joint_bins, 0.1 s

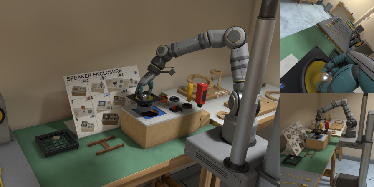R joints 33 27 61 103 14 48 -75, 420 227 214, 0 0 -100, 1 100 0, 18, tips 13 24 104, 20 55 105, 5 54 105. Torso joints 577. Base. Camera -555 937 729, 76 -53 -38, -56 -83 5

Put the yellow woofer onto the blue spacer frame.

127 134 124 131 125 123 124 9 128 128 128 128 128 128 128 128 128 128 128 128 128
